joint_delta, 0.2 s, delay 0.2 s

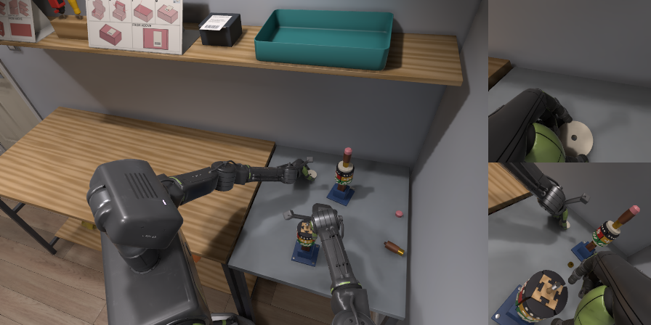R joints 82 14 -93 85 71 -49 24, 504 95 949, -5 3 -100, 60 80 -1, 35, tips 15 12 125, 15 81 125, 6 43 74, -10 40 66, -22 39 59. L joints 55 29 -74 32 16 -37 134, 688 443 776, 59 -12 -80, -20 -98 0, 31, tips 16 -13 124, 15 -76 125, 6 -43 71, -10 -40 63, -21 -39 57. Torso joints 463. Base. Camera 160 -393 1889, 18 67 -72, 92 -37 -11

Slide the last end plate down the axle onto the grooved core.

R518536528475569484412501t500500500i500500500m500500500r500500500l500500500 L490623503807496360505485t500494499i501506499m500500496r500499498l500499498 B500500500
